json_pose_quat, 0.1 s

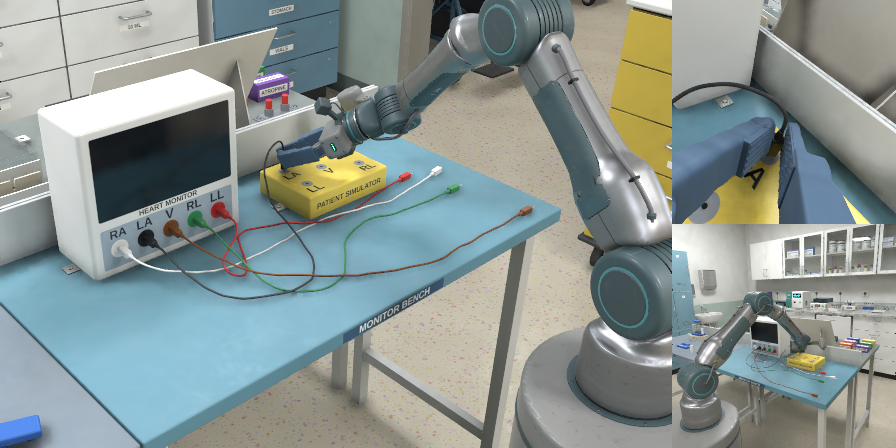R 768 215 82, 55 67 -50, 79 -61 5, 11. Base. Camera -603 820 805, 76 -40 -50, -45 -89 3
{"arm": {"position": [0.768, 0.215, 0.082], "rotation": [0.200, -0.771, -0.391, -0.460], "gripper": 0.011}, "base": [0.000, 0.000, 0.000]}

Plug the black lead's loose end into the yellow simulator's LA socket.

{"arm": {"position": [0.766, 0.215, 0.067], "rotation": [0.200, -0.773, -0.391, -0.458], "gripper": 0.000}}
